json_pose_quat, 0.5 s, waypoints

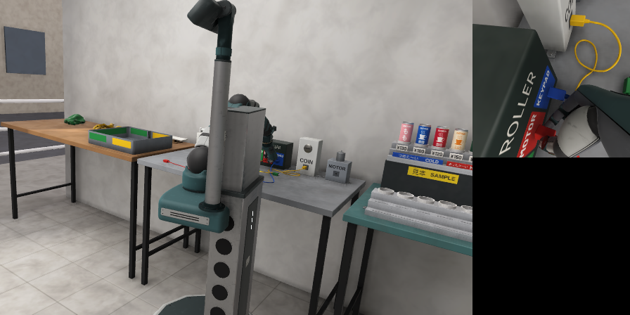R -33 -733 851, 43 -71 -56, -69 15 -71, 4, tips 12 34 123, 16 60 126, 7 45 63. Base. Camera -459 1225 1293, 29 -93 -22, -94 -32 9
{"arm": {"position": [-0.033, -0.733, 0.851], "rotation": [0.001, 0.456, -0.757, 0.469], "gripper": 0.004, "thumb": [0.012, 0.034, 0.123], "index": [0.016, 0.060, 0.126], "middle": [0.007, 0.045, 0.063]}, "base": [0.000, 0.000, 0.000]}

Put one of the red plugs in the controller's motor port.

{"arm": {"position": [-0.033, -0.736, 0.851], "rotation": [0.005, 0.457, -0.753, 0.473], "gripper": 0.000, "thumb": [0.019, 0.063, 0.110], "index": [0.022, 0.028, 0.109]}}
